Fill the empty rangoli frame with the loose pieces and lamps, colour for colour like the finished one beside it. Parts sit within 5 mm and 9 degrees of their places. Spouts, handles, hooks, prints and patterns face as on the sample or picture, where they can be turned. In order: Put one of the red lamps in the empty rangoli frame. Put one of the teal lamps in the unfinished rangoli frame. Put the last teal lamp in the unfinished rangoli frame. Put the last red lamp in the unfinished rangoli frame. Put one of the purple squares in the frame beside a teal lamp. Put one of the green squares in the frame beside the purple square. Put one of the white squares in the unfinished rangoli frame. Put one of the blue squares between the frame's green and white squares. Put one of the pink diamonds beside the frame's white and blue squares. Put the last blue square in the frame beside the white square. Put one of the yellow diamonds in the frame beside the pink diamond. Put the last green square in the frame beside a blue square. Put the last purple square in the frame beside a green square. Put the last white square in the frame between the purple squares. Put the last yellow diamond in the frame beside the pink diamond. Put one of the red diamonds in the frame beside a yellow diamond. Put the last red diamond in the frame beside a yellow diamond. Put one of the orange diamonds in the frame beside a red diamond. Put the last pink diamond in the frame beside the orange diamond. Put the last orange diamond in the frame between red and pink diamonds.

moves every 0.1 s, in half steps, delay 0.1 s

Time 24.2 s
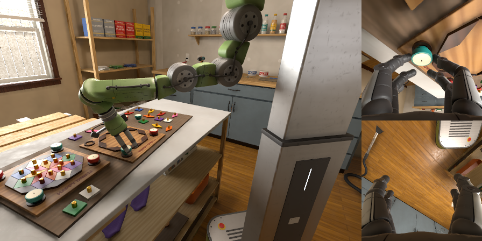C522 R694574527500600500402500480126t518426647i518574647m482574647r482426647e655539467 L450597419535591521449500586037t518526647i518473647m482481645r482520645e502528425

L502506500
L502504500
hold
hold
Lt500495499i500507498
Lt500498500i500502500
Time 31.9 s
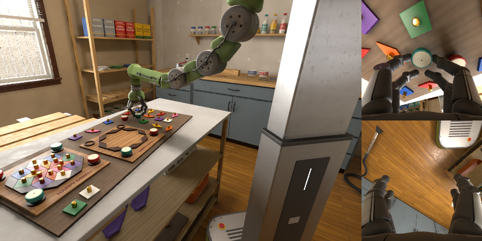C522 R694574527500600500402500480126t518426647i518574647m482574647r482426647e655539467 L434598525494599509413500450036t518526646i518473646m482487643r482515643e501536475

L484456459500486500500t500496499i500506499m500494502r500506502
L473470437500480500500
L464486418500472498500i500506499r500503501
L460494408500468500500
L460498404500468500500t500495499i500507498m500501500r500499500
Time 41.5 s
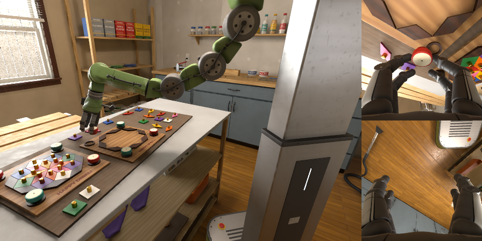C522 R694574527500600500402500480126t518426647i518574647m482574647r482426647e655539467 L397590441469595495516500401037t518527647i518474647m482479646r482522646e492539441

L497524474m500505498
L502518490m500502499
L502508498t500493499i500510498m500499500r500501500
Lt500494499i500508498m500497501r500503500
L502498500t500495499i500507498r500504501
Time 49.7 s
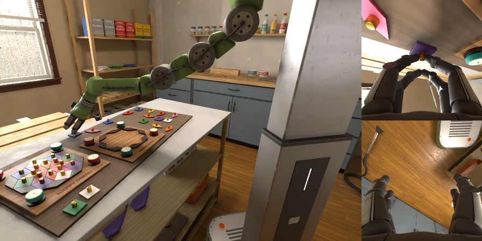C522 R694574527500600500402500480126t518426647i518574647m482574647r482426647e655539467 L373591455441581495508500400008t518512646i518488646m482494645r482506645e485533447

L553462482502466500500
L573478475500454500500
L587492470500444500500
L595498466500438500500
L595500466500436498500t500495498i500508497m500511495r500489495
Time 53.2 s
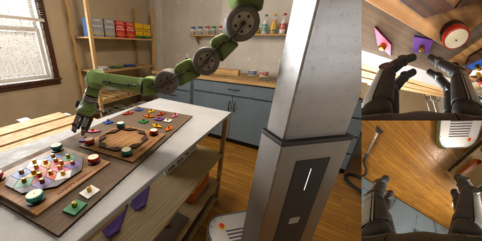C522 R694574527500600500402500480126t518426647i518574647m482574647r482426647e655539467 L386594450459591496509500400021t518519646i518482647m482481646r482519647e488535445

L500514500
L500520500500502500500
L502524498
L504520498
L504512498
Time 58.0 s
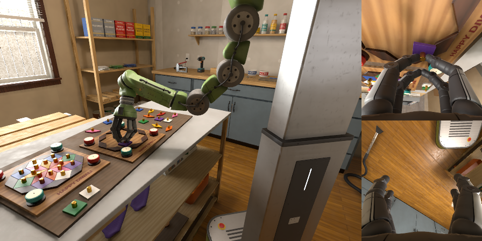C522 R694574527500600500402500480126t518426647i518574647m482574647r482426647e655539467 L440595430490591461597500475007t518513646i518490646m482494645r482506645e520556444

L500498498500502500500
L498502498
L498506498
L500506500
L502508500
L502508498
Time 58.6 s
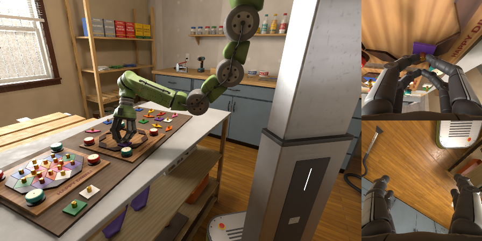C522 R694574527500600500402500480126t518426647i518574647m482574647r482426647e655539467 L439597430490591461597500475007t518513646i518490646m482494645r482506645e520557444

L504506496
L504504494
L504502494
hold
hold
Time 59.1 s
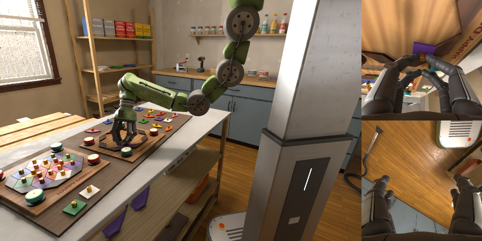C522 R694574527500600500402500480126t518426647i518574647m482574647r482426647e655539467 L439598429490592461597500475007t518513646i518490646m482494645r482506645e520557443

Lt500493498i500511496m500508497r500492497
Lt500498499i500504499m500503499r500497499
Lt500501500i500499500m500499500r500501500
Lt500501500i500499500
Lt500502500i500498500m500498500r500502500
Lt500502500i500498500m500498500r500502500
Lt500505500i500494500m500493500r500507500
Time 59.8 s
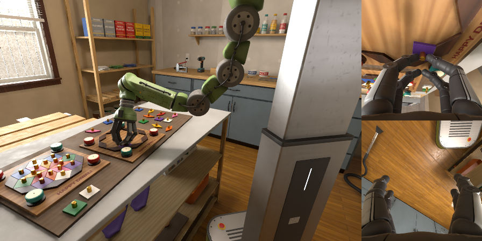C522 R694574527500600500402500480126t518426647i518574647m482574647r482426647e655539467 L439598429490591461597500475013t519516647i518487647m482492646r482508646e520557443

Lt500503500m500491500r500509500
Lt500501500r500508501
Lm500495501r500506501
hold
L502492500
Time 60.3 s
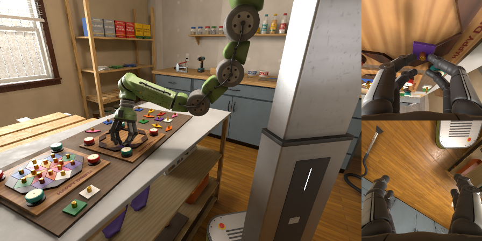C522 R694574527500600500402500480126t518426647i518574647m482574647r482426647e655539467 L439598429490591461597500475020t519519647i518482647m482483647r482518647e520557443

L502486498m500499500
L500476490
L499468478498498500500
L496468454496494500500
L493476428496490500500
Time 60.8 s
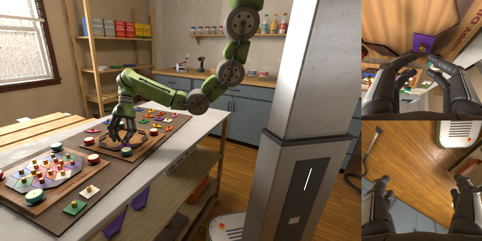C522 R694574528500600500402500480126t518426647i518574647m482574647r482426647e655539467 L439591422491591459597499477021t519519647i518482647m482482647r482518647e519556442

L488486404494486500500
L485494387492486500500
L482498377490486500500
L484498377490484500500
L484498377490484500500
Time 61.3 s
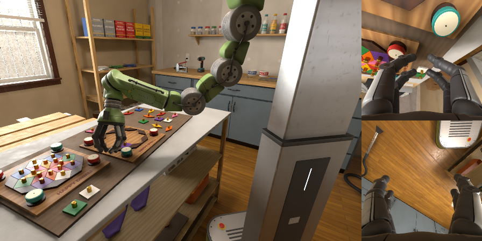C522 R694574527500600500402500480126t518426647i518574647m482574647r482426647e655539467 L435590395497588453599498490021t519519647i518482647m482482647r482518647e511553433

L484496377490486500500
L484496379490486502500
L484498379488486503500
L485502383488486503500
L485506391490488502500
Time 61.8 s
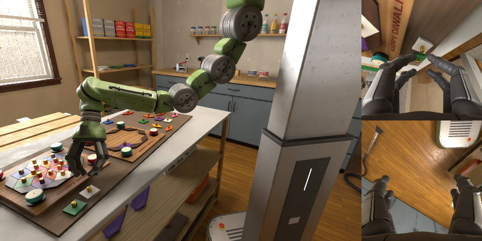C522 R694574527500600500402500480126t518426647i518574647m482574647r482426647e655539467 L430590362504583445600498504021t519519647i518482647m482482647r482518647e501545421

L488510412492490504500
L493514438494494504500
L497512468
L499508488
L500502498498500500500
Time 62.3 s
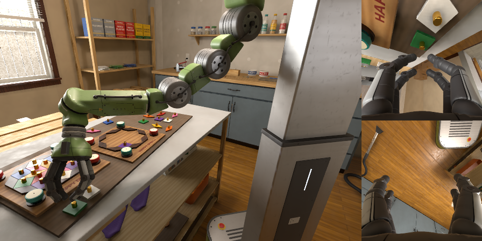C522 R694574527500600500402500480126t518426647i518574647m482574647r482426647e655539467 L428593347505581442600500509021t519519647i518482647m482482647r482518647e496539414

L502500502
hold
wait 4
L502498502
hold
hold
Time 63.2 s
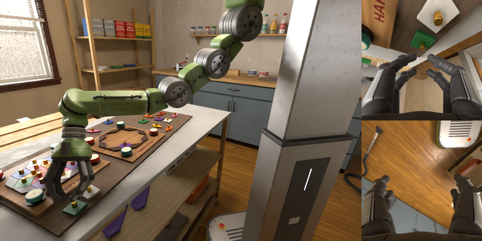C522 R694574527500600500402500480126t518426647i518574647m482574647r482426647e655539467 L428593347506581441600500509021t519519647i518482647m482482647r482518647e495539414

hold
L502506502
L504516502500500502500
L504522502
L502524500
L500520500
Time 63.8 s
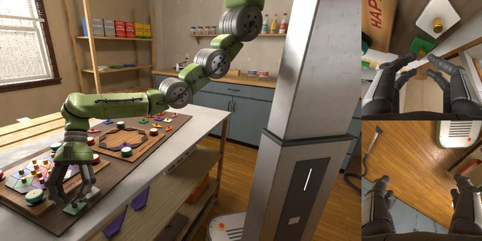C522 R694574527500600500402500480126t518426647i518574647m482574647r482426647e655539467 L428598348505581441600500509021t519519647i518482647m482482647r482518647e496540414

L502514500
L502506500
hold
hold
Lt500497500i500504500m500503500r500497500
Lt500495500i500506500m500505500r500495500
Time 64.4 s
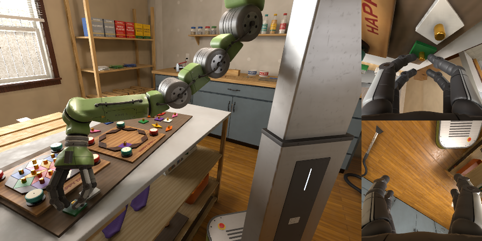C522 R694574527500600500402500480126t518426647i518574647m482574647r482426647e655539467 L428600348505581441600501509018t519517647i518483647m482483647r482517647e496540414

Lt500495500r500494500
Lt500495500i500506500m500505500r500494500
Lt500495500i500506500m500505500r500494500
Lt500500499i500503500m500505500r500494500
Li500501499m500505500r500494500
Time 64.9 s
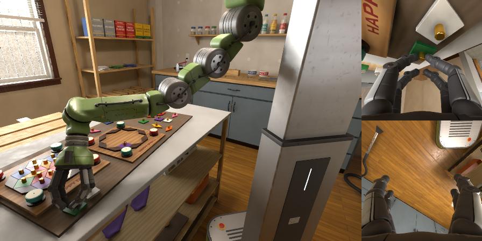C522 R694574527500600500402500480126t518426647i518574647m482574647r482426647e655539467 L428600348505581441600501509010t519514647i518487648m482490647r482508647e496540414

L502500500m500505500r500495500
Lm500505500
Lt500497499i500508497m500504497r500495497
Lt500493498i500513496m500509495r500490495
Lt500491497i500516494m500512494r500487493
L502496500t500492497i500512495m500510495r500490494
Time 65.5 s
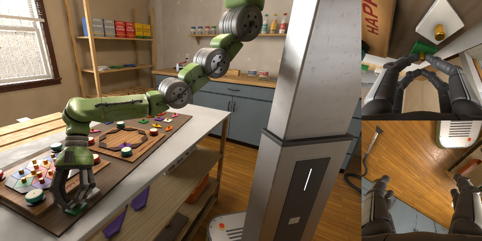C522 R694574527500600500402500480126t518426647i518574647m482574647r482426647e655539467 L428600348505581441600500509008t519513646i518489647m482493646r482505646e496540414

L502488500t500495498i500508497m500505497r500494497
L502476500t500496499i500506498m500504498r500496498
L500460506
L501450516500504500500
L500452538500512500500
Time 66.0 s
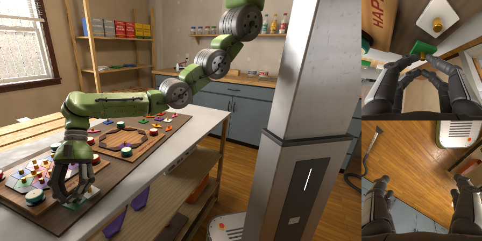C522 R694574527500600500402500480126t518426647i518574647m482574647r482426647e655539467 L428593349504581441600501508009t519514647i518489647m482493646r482505646e497541415

L501464562500518500500t500494498i500508497m500506498r500494498
L500478586500524500500t500493497i500509496m500507497r500492497
L499492604500530498500i500511496m500509497r500491496
L497500614500534498500t500492497i500512495m500510496r500490495
L497500616500534500500t500491496i500513494m500511495r500489494
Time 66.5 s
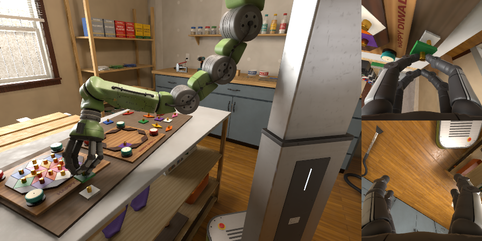C522 R694574527500600500402500480126t518426647i518574647m482574647r482426647e655539467 L427588373490581442599500483008t519513646i518489647m482493646r482505646e507550427

L497500616500534500500i500514494m500512494r500488494
L497500616500534500500
L497500616500534500500m500511495
L497500616500534500500
L497500616500534500500
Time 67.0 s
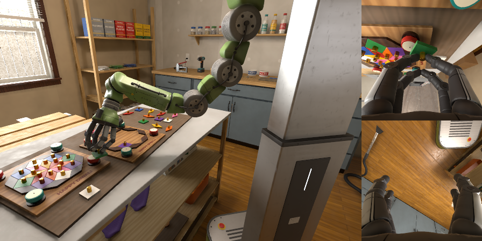C522 R694574527500600500402500480126t518426647i518574647m482574647r482426647e655539467 L425588404472580448588500453007t519513646i518489647m482493646r482505646e517556438

L497500614502534500500
L499504602502532500500
L498512588500528498500
L499522562500518500500
L500526536502512500500t500493497i500512495m500509496r500490495
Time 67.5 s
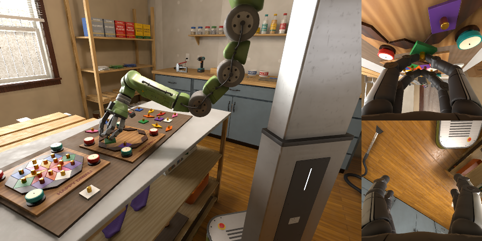C522 R694574527500600500402500480126t518426647i518574647m482574647r482426647e655539467 L424590430460580456574500432007t519513646i518489647m482493646r482505646e523559444

L501524514i500510496m500508496r500492496
L502516502t500496499i500506498m500504499r500496499
L502508498r500496498
Lm500504498
hold
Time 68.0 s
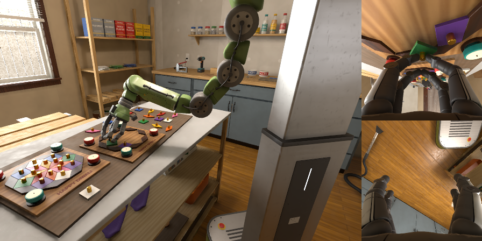C522 R694574527500600500402500480126t518426647i518574647m482574647r482426647e655539467 L424594432459581458572500430009t519514647i518489647m482493646r482505646e524559444

hold
hold
hold
L502498496
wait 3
L500500500500498500500
L498502500500496500500
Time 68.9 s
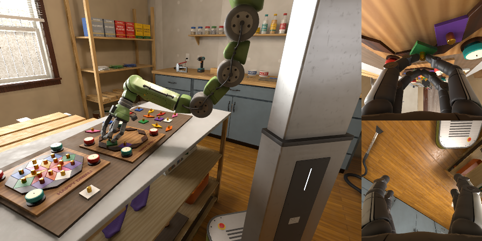C522 R694574527500600500402500480126t518426647i518574647m482574647r482426647e655539467 L424595432460581458572500431009t519514647i518489647m482493646r482505646e524559444

L498504500
L500506500
L502508500
L502508498
L502506494
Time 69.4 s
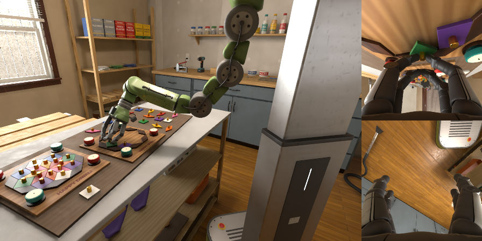C522 R694574527500600500402500480126t518426647i518574647m482574647r482426647e655539467 L424597432460581457573500432009t519514647i518489647m482493646r482505646e523559444

L500504492
hold
hold
hold
hold
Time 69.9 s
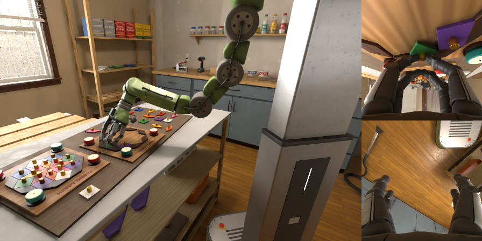C522 R694574527500600500402500480126t518426647i518574647m482574647r482426647e655539467 L424597431460581457573500432009t519514647i518489647m482493646r482505646e523559444

Lt500498499i500503499m500502499r500497499
Lt500500501i500501500m500501500r500499500
Lt500501500i500499500m500499500r500501500
Lt500502500i500498500m500498500r500502500
Li500498500m500498500r500503500
L502500498t500503500i500497500m500497500r500503500
Lt500504499i500494499m500492500r500510500
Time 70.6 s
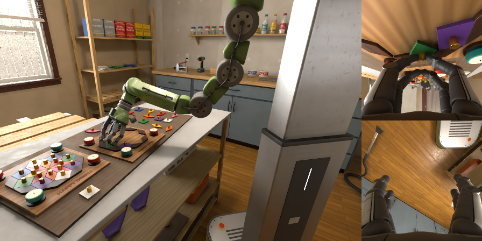C522 R694574527500600500402500480126t518426647i518574647m482574647r482426647e655539467 L423597431460581457573500432013t519516647i518487647m482490646r482508646e523560444

Lt500502499r500510500
Lm500494501
hold
L502494498
L502488498m500499500
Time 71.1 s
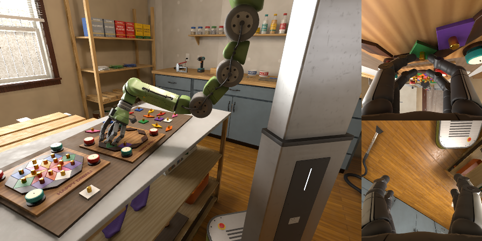C522 R694574527500600500402500480126t518426647i518574647m482574647r482426647e655539467 L424597431460581457573500432021t519519646i518481646m482483647r482518646e523560444

L502480494500498500500
L503472486502496500500
L505468468504490500500
L505472442506482498500
L508480412506476498500i500501500
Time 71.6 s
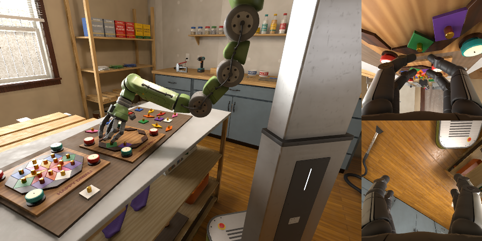C522 R694574528500600500402500480126t518426647i518574647m482574647r482426647e655539467 L424591424464582456578501437021t519519646i518481646m482482647r482518646e521558443

L511490389508468498500
L513498379508464496500
L514498375508462496500
L514500375506460496500
L514498375502460498500
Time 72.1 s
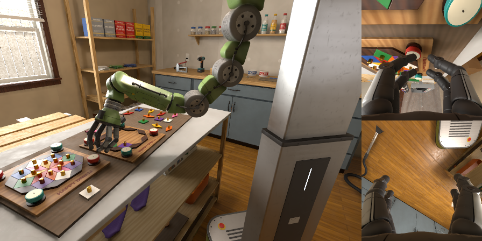C522 R694574527500600500402500480126t518426647i518574647m482574647r482426647e655539467 L427590396479586454592502462021t519519646i518482646m482482647r482518646e513554433

L515500379500462498500
L515504385500464498500
L512508401500468498500
L511512423498476500500
L508512452498486500500
